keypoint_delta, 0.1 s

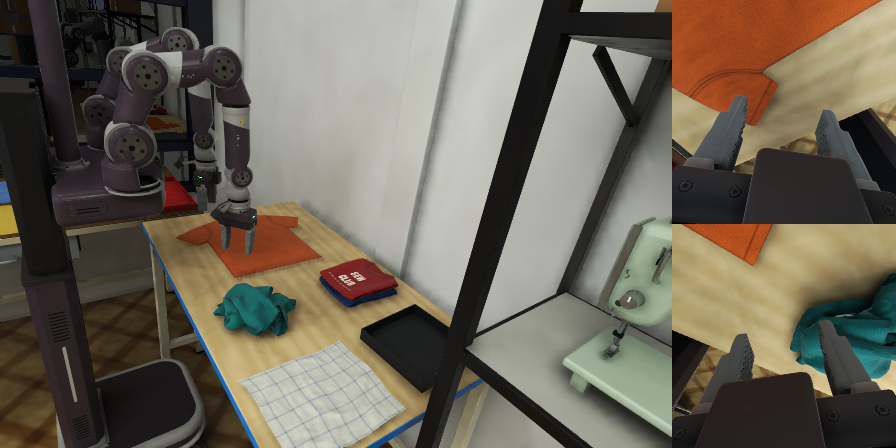R -228 565 1020, 0 100 0, 97 0 -25, 63. L -384 534 1250, 1 100 0, -11 0 -99, 66. Base. Camera 711, 5 41 91, 99 -11 0

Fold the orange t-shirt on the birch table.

R497508514503500489497500510 L486515510488500509508499496 B500500500
